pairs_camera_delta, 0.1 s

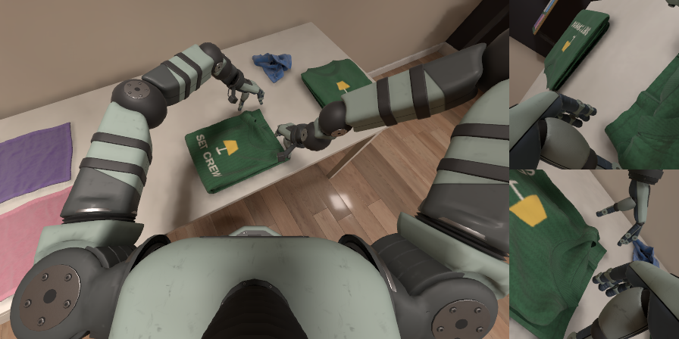R 97 -84 626, -1 41 91, -36 -85 38, 80, tips 13 -7 104, 17 86 105, 3 86 105, -10 86 102. L -15 -253 711, -4 43 90, -90 38 -21, 79, tips 13 7 104, 17 -83 106, 3 -86 105, -10 -86 102. Base. Head 0 66. Camera 1433, 0 -40 -91

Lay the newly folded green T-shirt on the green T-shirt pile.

R: position x=-2 y=+1 z=+2 rotation rx=-0.5 ry=+3.6 rz=+8.2 thumb thumb_x=+0 thumb_y=+0 thumb_z=+0 index index_x=+0 index_y=-1 index_z=+0 middle middle_x=+0 middle_y=+0 middle_z=+0 ring ring_x=+0 ring_y=+0 ring_z=+0 | L: position x=+0 y=+1 z=+2 rotation rx=-0.1 ry=-0.6 rz=-0.2 grip=+1 thumb thumb_x=+0 thumb_y=+0 thumb_z=+0 index index_x=+0 index_y=-2 index_z=-1 middle middle_x=+0 middle_y=+0 middle_z=+0 ring ring_x=+0 ring_y=+0 ring_z=+0 | base forward=+0 left=+0 turn_left=+0.0
